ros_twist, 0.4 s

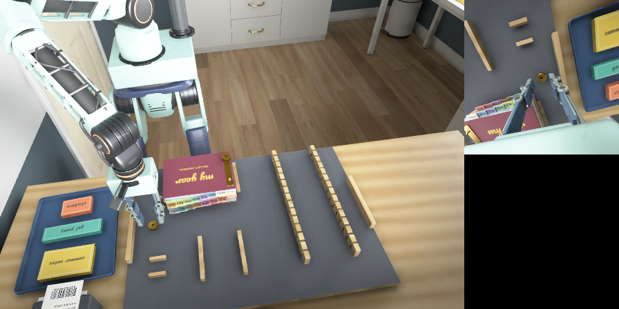R 541 -11 65, 1 0 -100, -4 -100 0, 39. Base. Camera 1020 153 745, -69 8 -72, 16 99 -5

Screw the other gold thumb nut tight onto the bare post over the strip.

twist: {linear: {x: 0.002, y: -0.001, z: -0.012}, angular: {x: 0.00, y: 0.01, z: 0.01}}
gripper: {position: 0.039}
cmd_vel: {linear: {x: 0.000, y: 0.000}, angular: {z: 0.000}}
